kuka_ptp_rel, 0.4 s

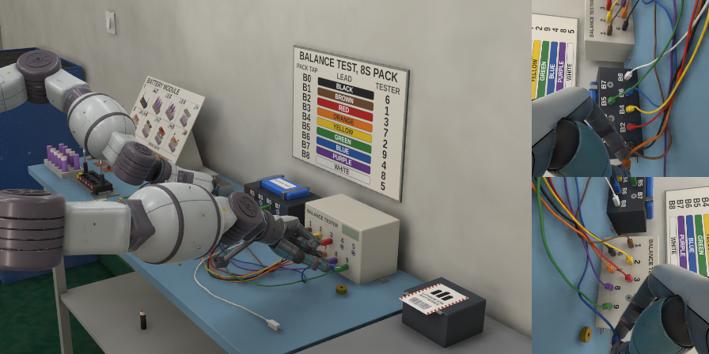R joints -23 105 46 95 49 -18 -10, 865 -601 84, 61 -51 -61, 68 73 7, 0, tips 19 46 153, 24 72 154, 9 56 79. L joints 140 9 -112 98 34 -73 45, 851 -136 84, 61 50 -62, -68 73 -8, 0, tips 19 -46 152, 28 -70 156, 9 -55 79. Torso joints 275. Base. Camera -26 -1702 763, 53 78 -32, 83 -56 0

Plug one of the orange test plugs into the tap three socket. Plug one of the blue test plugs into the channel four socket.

R: PTP_REL {A1 10.01, A2 3.26, A3 -14.09, A4 -1.84, A5 32.73, A6 9.32, A7 -31.57}
R: SET_thumb({thumb_x 0.5, thumb_y -1.3, thumb_z 0.5})
L: PTP_REL {A1 0.63, A2 1.77, A3 -0.60, A4 0.99, A5 -2.19, A6 7.81, A7 -3.06}
L: SET_thumb({thumb_x 1.2, thumb_y 1.6, thumb_z 0.6})
L: SET_index({index_x -0.9, index_y -0.9, index_z 0.4})
